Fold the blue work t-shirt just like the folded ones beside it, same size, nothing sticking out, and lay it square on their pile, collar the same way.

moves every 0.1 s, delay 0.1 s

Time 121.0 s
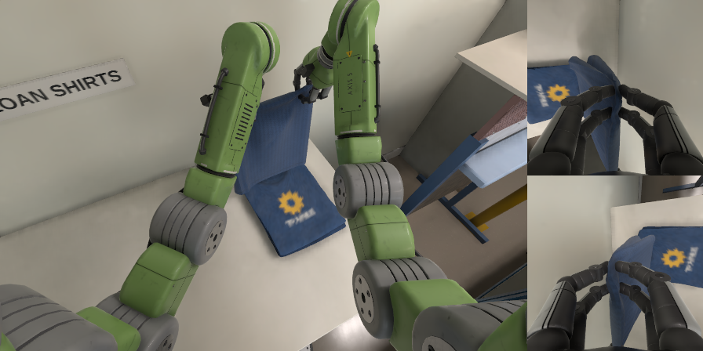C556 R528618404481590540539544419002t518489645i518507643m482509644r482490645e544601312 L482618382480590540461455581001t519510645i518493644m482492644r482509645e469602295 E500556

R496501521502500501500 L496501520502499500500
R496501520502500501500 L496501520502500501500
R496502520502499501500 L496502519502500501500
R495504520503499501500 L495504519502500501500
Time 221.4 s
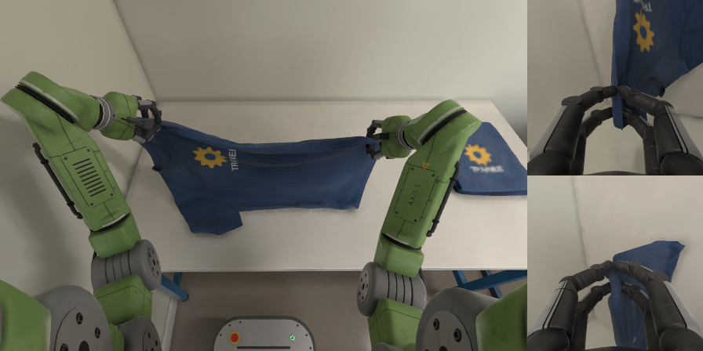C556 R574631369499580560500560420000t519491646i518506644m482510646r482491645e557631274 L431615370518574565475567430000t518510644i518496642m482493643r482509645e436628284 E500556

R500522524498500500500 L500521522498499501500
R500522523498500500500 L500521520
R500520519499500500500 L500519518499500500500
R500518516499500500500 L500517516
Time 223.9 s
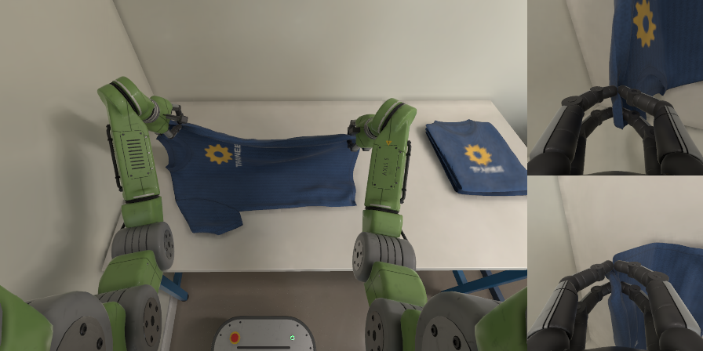C556 R574660397503583555500555417000t519491646i518506644m482511646r482491645e557631291 L431645399502581558478557421000t518510644i518496642m482493643r482509645e442629296 E500556

R499519519501502497500 L500524524501495505500
R499519519501502497500 L500524524501496505500
R500519519501502497500 L500525525502497504500
R500519519501502497500 L501525526502497504500
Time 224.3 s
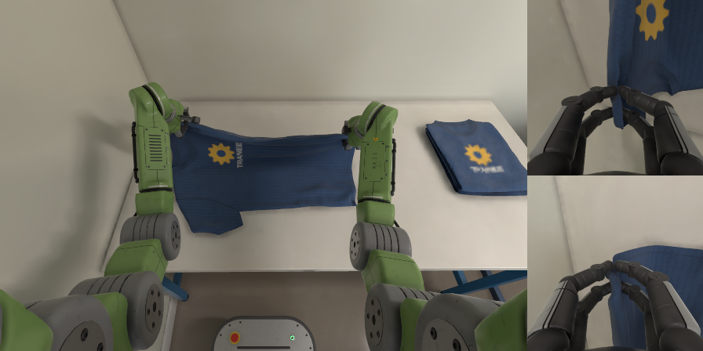C556 R574668405507583555500555417000t519491646i518506644m482511646r482491645e557630295 L430655409494581558479556420000t518510644i518496642m482493643r482509645e443628300 E500556

R500519519501502497500 L501526524502497504500
R500520519501503496500 L501526522502497503500
R499520517501503496500 L500528517502498503500
R499521515502503496500 L499530512502498502500
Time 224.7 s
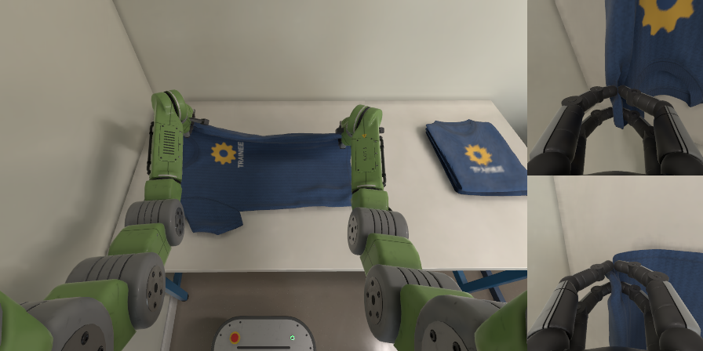C556 R574677414513582555500556417000t519491646i518506644m482511646r482491645e556627302 L431667420487580559480556420000t518510644i518496642m482493643r482509645e445625306 E500556

R499520511503502496500 L500529508502498502500
R499518507502502497500 L500525505
R500513504502502498500 L500518502e501488509
R500507502 L500511500501500501500
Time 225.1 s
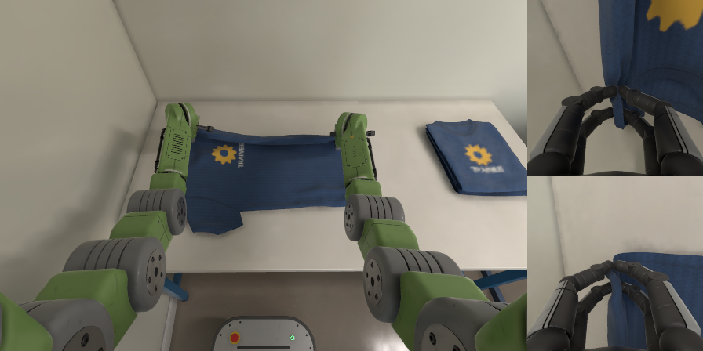C556 R574686420519580556500557418000t519491646i518506644m482511646r482491645e555623308 L431680425483578560480557420000t518510644i518496642m482493643r482509645e446622310 E500556

hold
R500500498 L500501497
hold
hold
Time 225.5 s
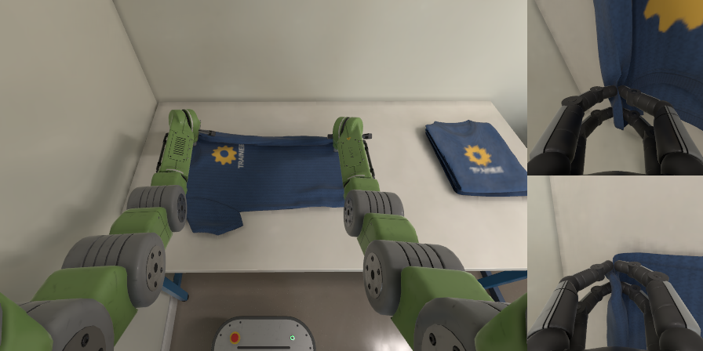C556 R574689421520579557500559419000t519491646i518506644m482511646r482491645e554622309 L431684425483578560479557421000t518510644i518496642m482493643r482509645e446621311 E500556

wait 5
Rt500521488i500473483m500468480r500530482
Rt500513495i500484493m500479490r500518492
Rt500500499i500501500m500497498r500501499 Lt500481490i500522487m500525486r500472483
Rt500496501i500507502m500503500r500495501 Lt500490496i500511495m500513494r500483492
Rt500495501i500508502m500503500r500495501 Lt500500501i500496503m500499502r500499500
Ri500507502r500496501 Lt500504502i500491504m500493503r500504502
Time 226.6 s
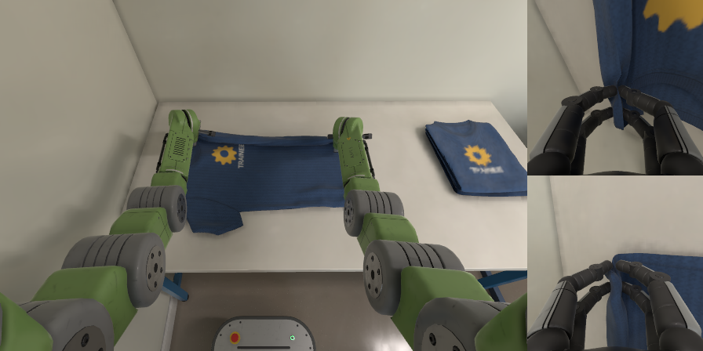C556 R574689421520579557500559419006t518488646i518510646m482513647r482488646e554622309 L431684425483578561479557421000t518510645i518495643m482493643r482510645e446621311 E500556

Rt500496500i500506501m500505500r500494501 Lt500507502i500486504m500489503r500508502
Ri500503500m500503500r500497500 Lt500507501m500489502r500509501
Lt500504500i500495501m500495501r500505500
Lt500501500m500499500r500501500
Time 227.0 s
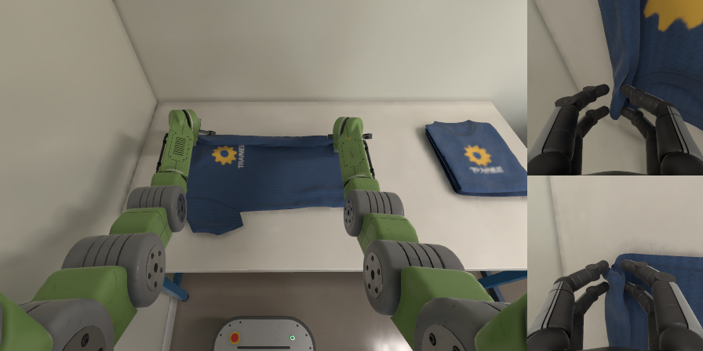C556 R574689421520579557500559419017t518484647i518517647m482517647r482483647e554622309 L431684425482578560479557421018t518517647i518483647m482482647r482517647e446621311 E500556

Rt500497500i500503500m500503500r500498500 Lt500502500i500498500m500499500r500502500
hold
Rr500498500 Lt500502500
Lm500499500
Rt500497500i500503500m500503500r500496500 Lt500503500i500497500m500496500r500503500
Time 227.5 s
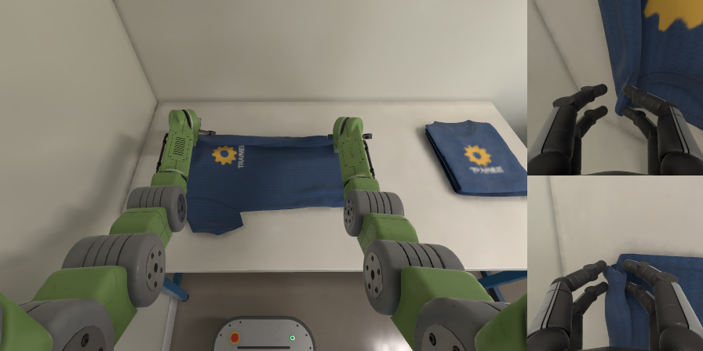C556 R574689421520579557500559419024t518480647i518520647m482520647r482480647e554622309 L431684425482578560479557421024t518520647i518480647m482480647r482520647e446621311 E500556

Lt500503500
hold
Rr500499500 Lm500499500
Rt500499500i500501500 L499498499t500501500r500501500
R500498498 L499497498
R500496498500500499500t500499500i500501500m500501500r500499500 L500496498499501501500t500502500i500498500m500499500r500502500
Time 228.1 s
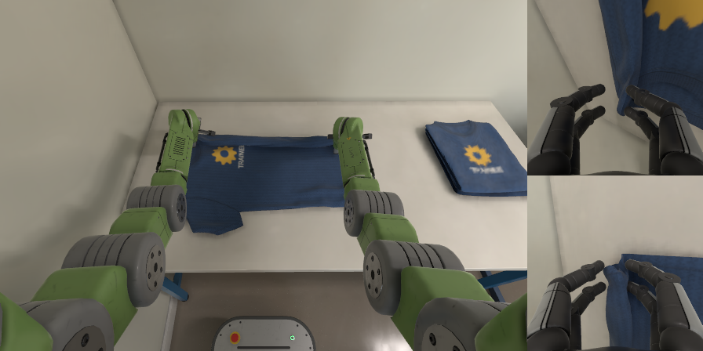C556 R574689421520579557500559419029t518477647i518522647m482522647r482477647e554622309 L430683426482578560479557421029t518523647i518478647m482477647r482523647e446621311 E500556

R500495498t500499500 L500494497499503502500t500501500
R500493498t500498500i500503500m500503500r500497500 L500491497498504502500t500503500i500497500m500497500r500503500
R500492497t500498500 L500490497497505502500t500502500
R500490496t500496500i500504500m500504500r500496500 L500488497497506503500t500504500i500495500m500495500r500504500
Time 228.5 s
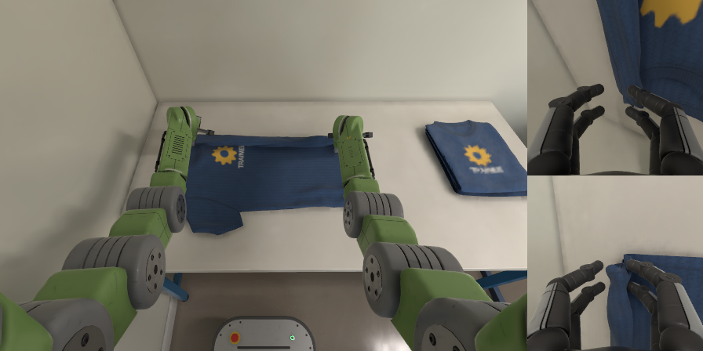C556 R574687420521579557500559419033t518476647i518524647m482524647r482476647e554623308 L430681425483579559474554420033t518525647i518476647m482476647r482525647e446621311 E500556

R500489496 L500487496497507505500
R500487496t500496500i500504500m500504500r500496500 L500486495496508505500t500504500i500495500m500496500r500504500
R500487495t500497500r500497500 L500485495496510505500t500504500m500496500r500504500
R500488495t500496500i500505500m500505500r500495500 L500486494496511506500t500504500i500496500m500496500r500504500
